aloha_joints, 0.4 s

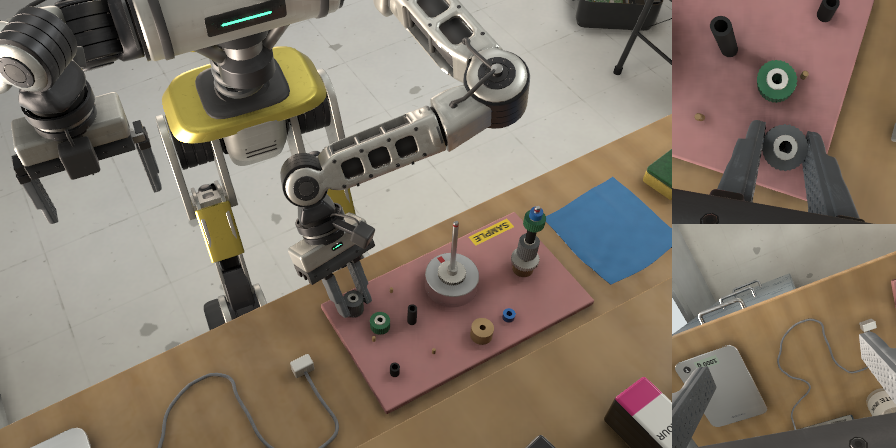R joints 128 56 -96 106 -61 108 -126, 368 -247 338, 0 0 -100, 0 100 0, 110. L joints 80 15 -103 107 -131 89 113, 432 26 36, 47 13 -87, 26 -97 0, 29. Torso joints 381. Base. Camera 992 -152 970, -59 17 -79, 35 94 -6
[1.400, 0.266, -1.793, 1.875, -2.289, 1.558, 1.965, 0.26, 2.237, 0.969, -1.670, 1.856, -1.070, 1.889, -2.191, 1.00, 0.381, 0.000, 0.000, 0.000]

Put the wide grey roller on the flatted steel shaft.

[1.410, 0.266, -1.783, 1.878, -2.272, 1.566, 1.957, 0.00, 2.237, 0.969, -1.669, 1.856, -1.070, 1.889, -2.190, 1.00, 0.381, 0.000, 0.000, 0.000]
